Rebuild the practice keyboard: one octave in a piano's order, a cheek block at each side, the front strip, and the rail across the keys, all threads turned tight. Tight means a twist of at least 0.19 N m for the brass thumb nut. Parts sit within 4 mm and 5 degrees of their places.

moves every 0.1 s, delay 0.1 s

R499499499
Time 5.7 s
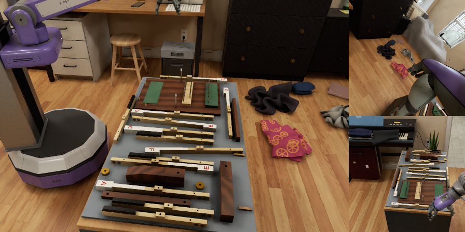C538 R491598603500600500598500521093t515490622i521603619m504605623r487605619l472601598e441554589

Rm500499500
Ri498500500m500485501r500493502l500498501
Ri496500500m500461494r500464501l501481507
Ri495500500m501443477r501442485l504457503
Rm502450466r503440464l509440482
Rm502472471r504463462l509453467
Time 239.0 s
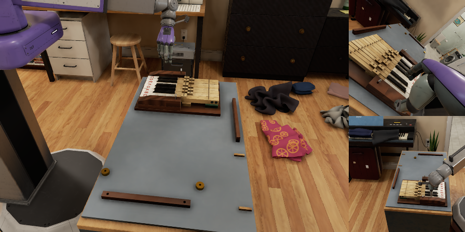C538 R494627526498600500491499400072t515504624i522593622m505589625r488556612l475562607e474571540

Rl503487475
Rl502496487
Rr500497493l502499493
R503499497500499500500t500503500i500497501m500496500r500498494
R509500493500496500500t500507500i500494502m500493500
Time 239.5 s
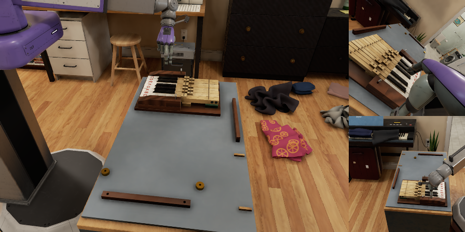C538 R494627526498600500491499400093t515490622i524603619m506605623r491533582l482532572e474571540

R518501486500493500500t500509500i500491503m500490500
R528501478500489500500t500510500i500490503m500489500
R538501471500484499500t500511500i500490502m501489500
R546502465500481499500t500511500i500489501m501489500
R550503460500478499500t500510500i500489500m500489500
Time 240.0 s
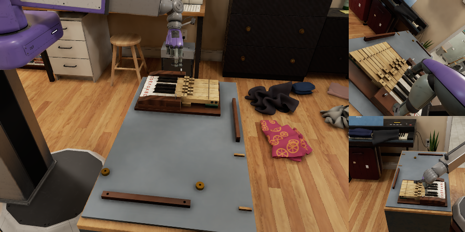C538 R506628518498600500507500400072t515503622i524591623m506591623r491532579l482533570e480572532

R552503457500477499500t500507500i500489500m500489500
R551503456500476499500t500506500i500490500m500489500
R550503456500475499500t500506500i500489500m500489500
R548503455500473498500t500506500i500495500m500495500
R547503452501471498500t500507500i500495500m500495500
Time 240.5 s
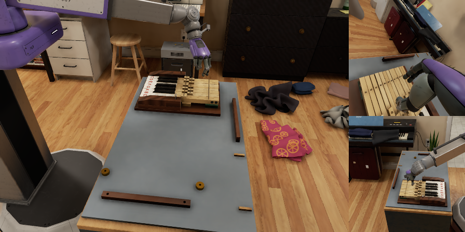C538 R533630496498600499547500412042t515516622i524573623m506573623r491532579l482533570e495573510

R544504449501470498500t500508500i500496500m500496500
R540504447500469499500t500505500
R535505446500467499500t500505500
R529507445501466498500t500504499i500498500m500498500
R522510449501469498500t501511497i499495499m500495498r500499496l501499498
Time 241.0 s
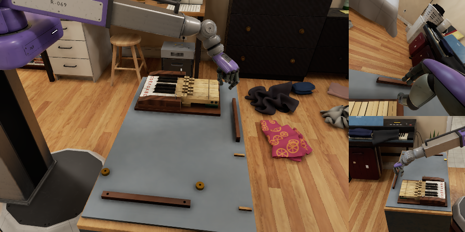C538 R555633471498600499586501449027t515525622i524567623m506567623r491532579l482533570e506576478

R514515457500475498500t500502500i500501500m500501500r500500499l500500501
R508519470500483499500i500502500m500502500l500500501
R503522483500490499500
R500519493
R499514497t500499500
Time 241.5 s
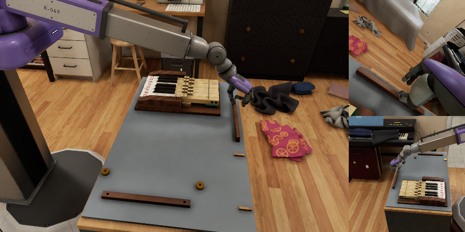C538 R563642452499600500599501486023t515529622i524567623m506567623r491532578l482532570e511584453

R499508499501500500500
hold
hold
R499498500
hold
hold
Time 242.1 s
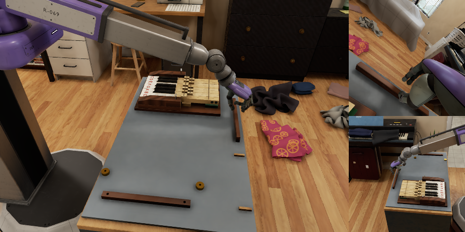C538 R563646451500600500599500487024t515528622i524567623m506567623r491532578l482532570e511588452

R498506500
R497513500500499500500
R497514500
R498511500
R499509500
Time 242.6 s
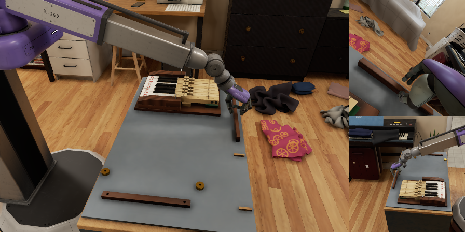C538 R562651452500600500599500488024t515528622i524567623m506567623r491532578l482532570e510591452

R499509499
R499507499
R499504499
R499502500
hold
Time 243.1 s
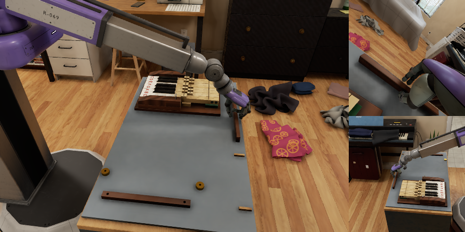C538 R562655452500600500599500488024t515528622i524567623m506567623r491532578l482532570e511595452

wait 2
Rt500504500i500497500m500497500
Rt500506500i500496500m500496500
Ri500496500m500496500
Rt500505500i500495500m500496501
Rt500504500i500496499m500496500
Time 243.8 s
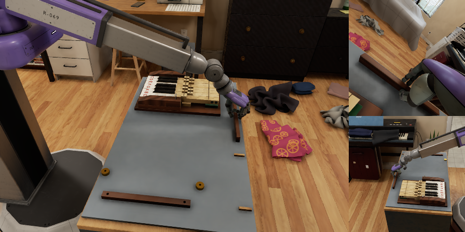C538 R562656452500600500599500488016t515533622i524563623m506564623r491532578l482532570e511596452

Rt500504500i500495499m500495500
Rt500502499i500499500m500498499
Rt501508496i499497499m500496498r500499497l501500499
Rt502514494i499494499m499494497r500499496l501499496
Rt502515494i499493498m499493497r500499496l502499496
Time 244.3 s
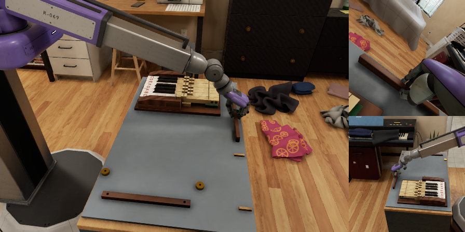C538 R562656452500600500599500488011t515535622i524561623m507561623r491532578l482532570e511596452

Rt501514495r500499496l502499496
Rm500493497r500499496l502500496
Rr500499496l501499496
Rr500499496l501499496
Rr500499496l500499496
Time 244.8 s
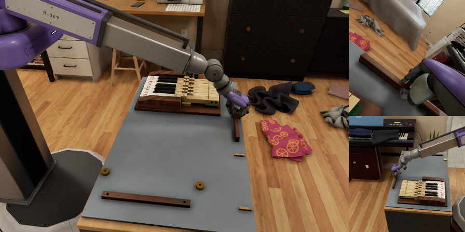C538 R562656452500600500599500488009t515536622i524560622m506560623r492530572l484531563e511596452

R499496499
R499492499r500499496
R499485499r500499496l500501499
R500477500
R500469500r500500496l500501499
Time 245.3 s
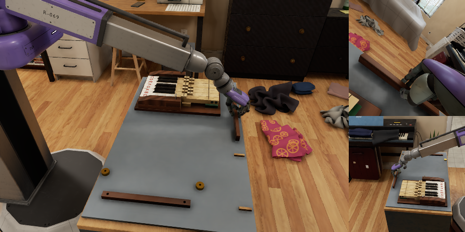C538 R562653452500600500599500488009t515536622i524560622m507560623r492528568l483530558e510593452

R499464500
R498461501500499500500
R497464505500497500500
R495469514500491499500
R491477526500484499500
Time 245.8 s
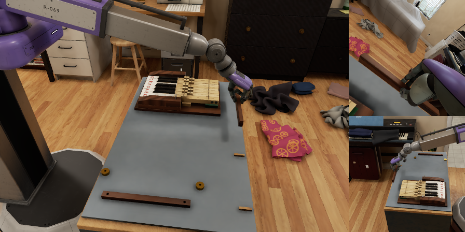C538 R562636453500600500599500490009t515536622i524560622m507560623r492528565l483531557e509578452

R486485538500476500500
R479492549500469500500
R473497555501464499500
R468499555501462499500
R463499554501461500500
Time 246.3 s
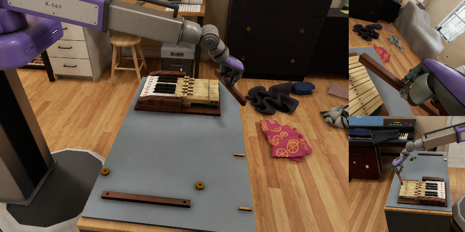C538 R553629474501600499594499535009t515536622i524560622m507560623r492528565l483531557e504572460

R459499550502462500500
R455499545502462500500
R450500541502461500500
R446500537501460500500
R443500532501460501500
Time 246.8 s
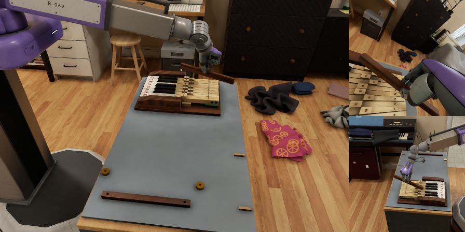C538 R532629499502600501550498587009t515536622i524560622m507560623r492528565l483531557e496572470

R441499526502459501500
R438499520502457501500
R437499513501456502500
R438500506501456502500
R440500499501455502500
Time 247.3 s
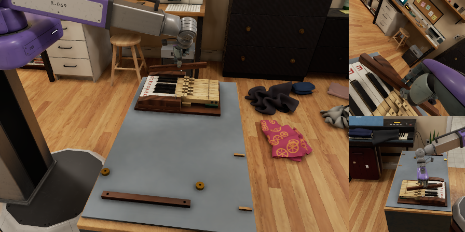C538 R501629512501600504477497597009t515536622i524560622m507560623r492528565l483531557e487572479

R443500492500455502500
R447500487500455502500
R453500482500456502500
R460502480500459502500
R469506480499465502500
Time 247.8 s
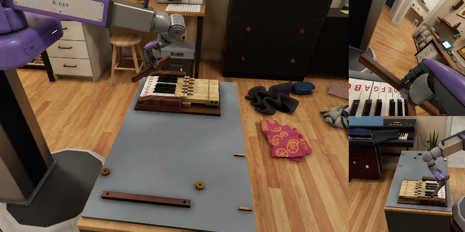C538 R473629508497600504414495551009t515536622i524560622m507560623r492528565l483531557e477572489

R479512484499474502500
R487518489499483501500
R494522494499491501500
R498522497
R499518499
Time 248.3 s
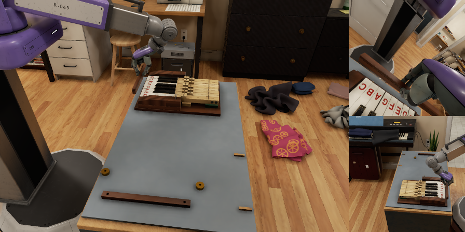C538 R463636502494600502401494512009t515536622i524560622m507560623r492528565l483531557e471579493

R499512499
R499506499
R500502499
R500500499
hold
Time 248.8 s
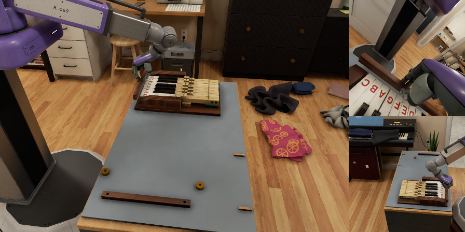C538 R463642502494600501401494511009t515536622i524560622m507560623r492528565l483531557e472584494

hold
R499500499
R499502500
R499504500500500499500
R499505500
R499504499
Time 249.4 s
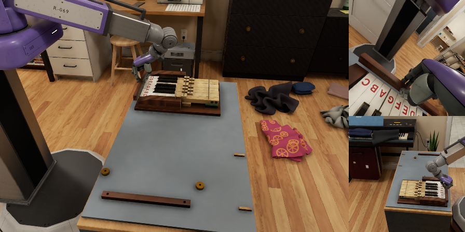C538 R462643502494600501401494512009t515536622i524560622m507560623r492528565l483531557e471585494

R500504499
R500504499
R500505500
R499505500
R499504499
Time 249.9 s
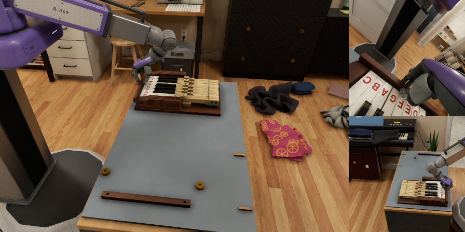C538 R463646502494600501401494512009t515536622i524560622m507560623r492528565l483531557e472588494

R500504499
R500505499
R500505500t502513495i499492498r500501498
R499504499
R499499499
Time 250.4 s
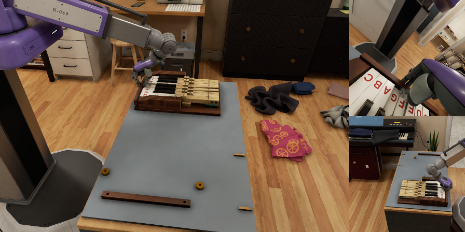C538 R463649502494600501401494512009t515536621i524560622m507560623r492528565l483531557e472590494

hold
hold
hold
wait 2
Rt501511496i498493498
Rt501505499i499497500m500497499r500500499
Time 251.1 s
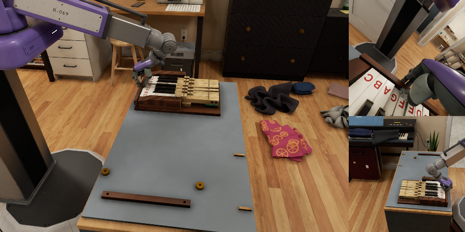C538 R462649502495600501401494512009t515536621i524560622m507560623r492529564l483531557e472590494

Rt500499500i501500500m500501500r500500501
Ri501500500r499500500
Rt500499500i500501500m500501500r500500499
Rt500499500r500500499
Rt500498500i500502500m500501500
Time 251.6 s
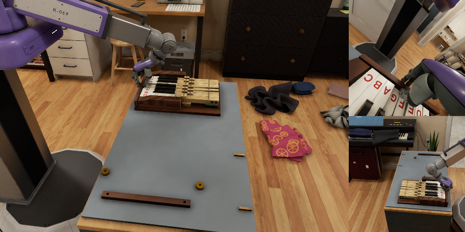C538 R462649502495600501401494512013t515535622i524562623m507562623r492529565l483531557e471590494

Ri500502500
Ri500500499
Rt500498500i500498499
hold
Rt500498500
hold
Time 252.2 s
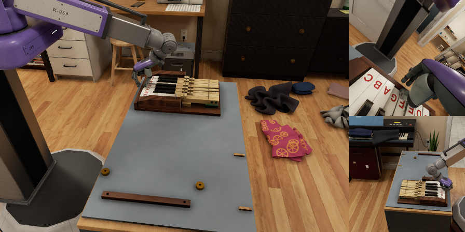C538 R462649502495600501401494512014t515533621i524561622m507563623r492529565l483531557e472590494

Rt500498501
hold
Rt500497501i500501501m500501500
R500497500t500492501i500505501m500506500r500500503l500500502
R500493500t500490501i500506501l500499506
R500485499i499505500r499501509l500501507
R500478498t500498500l500500506
R504475493501503500500t500501500r499501506l500501507
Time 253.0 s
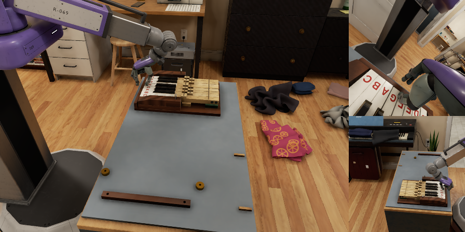C538 R463646502495600501401494511029t515524622i524567623m507569623r492529570l482530562e471587494

R511475485500507500500t500502500i500501500r500501503l500501504
R520481473500511500500r500501503l500502504
R527487462500516500500r500501502l500501502
R531494452500519499500l500501502
R533498444499521499500l500500502
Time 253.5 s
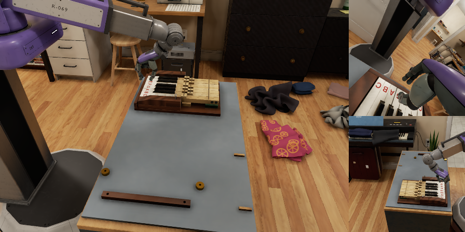C538 R470635492495600503404494527028t515526622i524569623m507569623r491531577l482532568e478578481

R531500441499522499500
R529500437499522499500
R524500436499521499500l500500501
R520500435499521499500
R516501434498521499500
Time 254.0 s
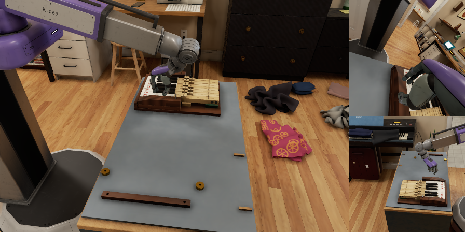C538 R486635461497600504421495562028t515526622i524569623m507569623r491531578l482532570e488578446

R513501433498520500500
R509500432499520500500
R505500432499519499500
R501500432498519499500
R498500432498519500500
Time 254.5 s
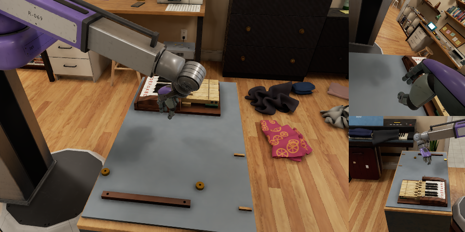C538 R493635426498600504449496586028t515526622i524569623m507569623r491531578l482532570e488579410

R495500431498519500500
R491500432498518500500
R487500433498518500500
R484500435499518500500
R481501437499517500500
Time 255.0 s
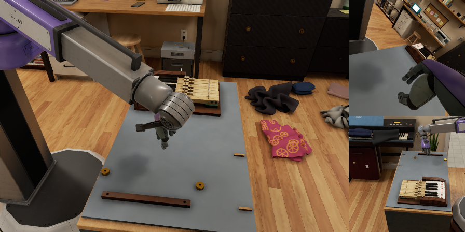C538 R490636390499600502481498598028t515526622i524569623m507569623r491531578l482532570e479579375

R479502440498516500500
R480507448498514500500
R483513460499511500500
R489519474499507500500
R494521487499504500500
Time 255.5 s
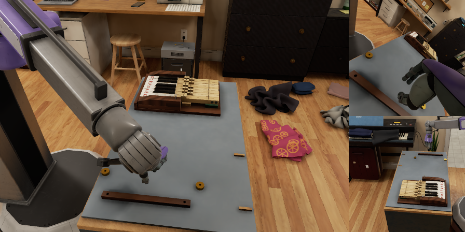C538 R480639361500600502509498600028t515526622i524569623m507569623r491531578l482532570e465582349

R497518496
R499514499
R500507500
R500502501
hold
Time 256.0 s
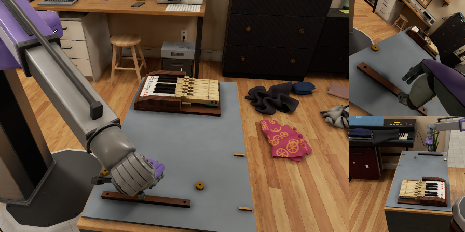C538 R479647357500600501512499599028t515526622i524569623m507569623r491531578l482532570e463589346

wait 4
R499499501
hold
hold
R500508501499500500500
R500517501
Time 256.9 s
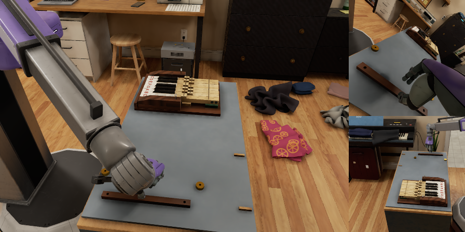C538 R478648357500600501512499599028t515526622i524569623m507569623r491531578l482532570e463589346

R500519501
R500516500
R500514500
R500513500
R500509501
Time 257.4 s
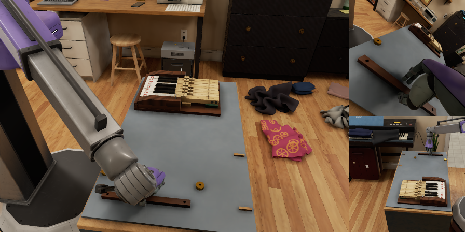C538 R479657357500600500512500599028t515526622i524569623m507569623r491531578l482532570e463596346

R499505501
R499502500
hold
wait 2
Rt500504500i500495500m500496500
Rt500507500i500494500m500494500
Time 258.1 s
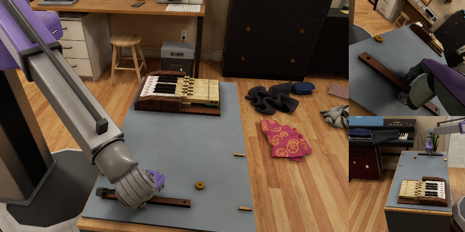C538 R479659357500600500512500599028t515526622i524569623m507569623r491531578l482532570e463599346

Rt500505500i500493499m500494500
Rt500506500i500494499m500494500
Rt500506499m500495499
R500500501t500504498i500501500m499498499
Rt501509497i499499500m499497499r500499498l501500499
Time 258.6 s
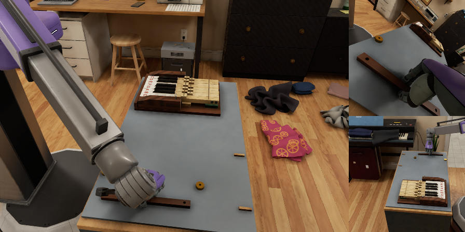C538 R479659357500600500512500599016t515530623i524561623m507561623r491531578l482532570e463599346

Rt501514495i499496499m499495498r500499496l502499496
Rt501514495i499494498m500493497
Ri499493499m500492497r500499496l502499496
Rt501513496r500499496l501499496
Rr500499496l501499496
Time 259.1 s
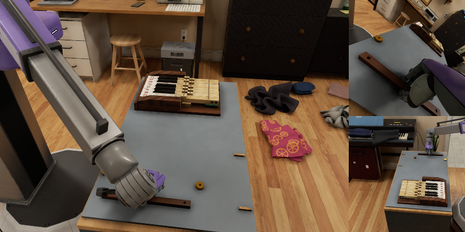C538 R479659357500600500512500599014t515532622i524562623m506561623r491530575l483531566e463599346

Rr500499496l501499496
R500497500r500499496l501500497
R500493500r500499496
R499486500r500499496l500501498
R499479501
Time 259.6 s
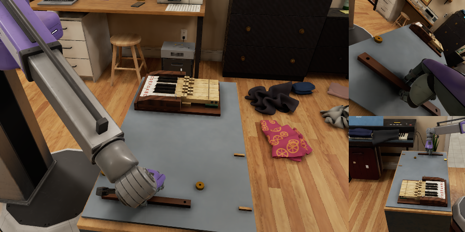C538 R479658357500600500512500599014t515532622i523561623m507561623r492529569l484530560e463598346

R499472501r500500496l500501498
R500467500
R501464501
R502465503500501500500r500500497
R507469510500502500500
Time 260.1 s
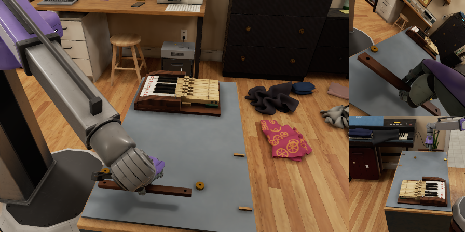C538 R479643357500600500512500599014t515532622i523561623m507561623r492528566l483531557e463585347

R514476518500505500500
R522484528500507500500
R530491537500510500500
R535496545500512500500
R536498549501512500500
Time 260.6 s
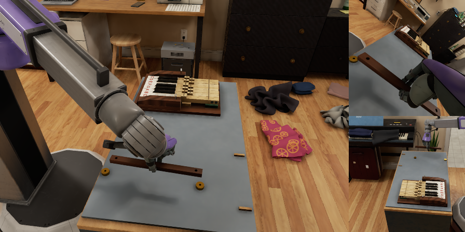C538 R488633369499600499522501597014t515532622i523561623m507561623r492528565l483531556e468576358

R536499552501513499500
R534500552500514499500
R532500555500515499500
R530499556500515499500
R528499556501515499500
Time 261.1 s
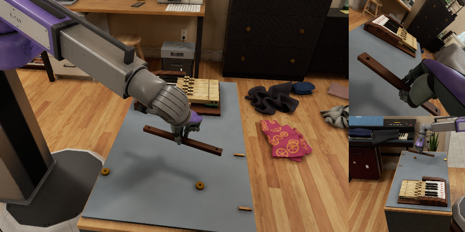C538 R507632396499600500545501589014t515532622i523561623m507561623r492528565l483531556e477575382

R526500557501515499500
R523500559500516499500
R520500559500517499500
R517499560501518499500
R513499560501518499500
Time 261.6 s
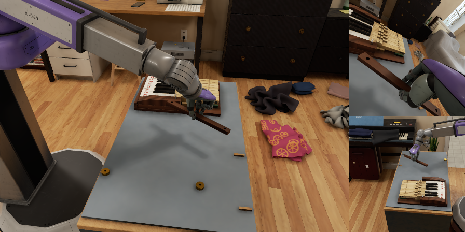C538 R520632426499600500568501573014t515532622i523561623m507561623r492528565l483531556e482575411

R509500562500519499500
R504500562500520499500
R499499563500521498500
R493499562500521498500
R486499560500522499500
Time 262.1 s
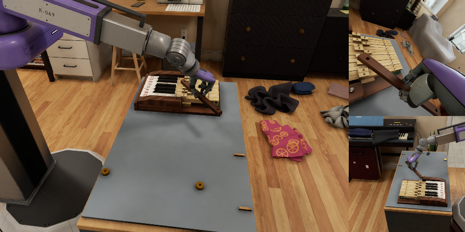C538 R524633458499600500589501545014t515532622i523561623m507561623r492528565l483531556e478574445

R479499557501523499500
R474499553501523499500
R470501549501522499500
R471503540501519500500
R475505530501516500500
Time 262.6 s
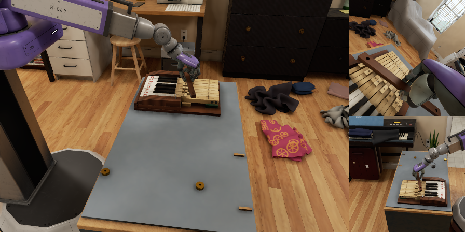C538 R513633488501600500600499507014t515532622i523561623m507561623r492528565l483531556e462574477

R483505518501511500500
R491505508
R496504502500502501500
hold
hold
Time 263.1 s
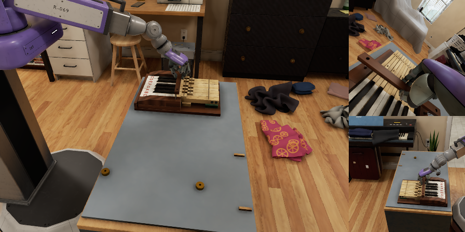C538 R506636497501600500599499490014t515532622i523561623m507561623r492528565l483531556e455576488

hold
hold
hold
R499499498
hold
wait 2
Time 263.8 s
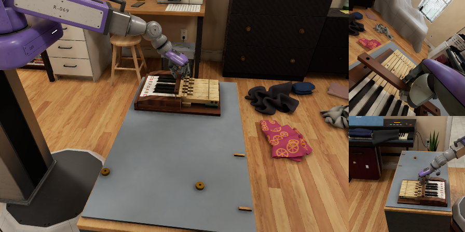C538 R505636497500600500599500490014t515532622i523561623m507561623r492528565l483531556e455576488

hold
R499500498501501499500
R498500498
R498502498501501499500
R499503499
R500504499t500513496r500501498
R500503499
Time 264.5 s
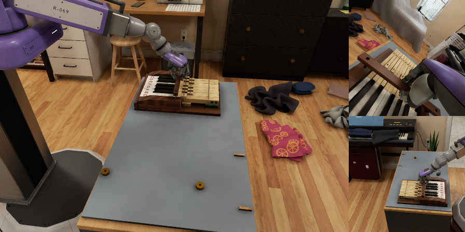C538 R505637496501600501599499488014t515532622i523561623m507561623r492528565l483531556e454578487

R500503499
R500504499
R499504499
R499504499
R499504499
